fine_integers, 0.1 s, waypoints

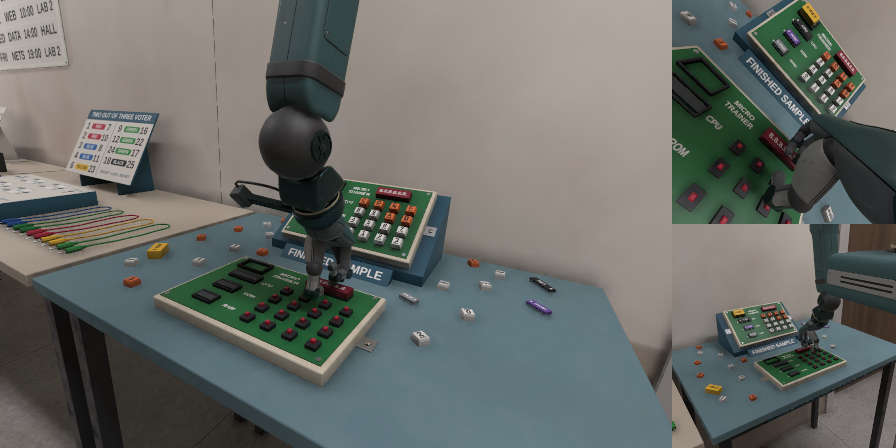R 434 -16 31, -12 -7 -99, 99 4 -12, 15, tips 17 24 106, 18 66 104, 6 43 74. Base. Camera 63 -249 272, 82 50 -29, 53 -85 5
43363,-1644,3095,-21421,-22415,2077,1509,1721,2440,10638,1794,6561,10368,634,4338,7389,0,0,0

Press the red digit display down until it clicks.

42807,-1706,2698,-21019,-22568,2458,2009,1675,2337,10664,1594,7661,11368,633,4345,7369,-3,0,6
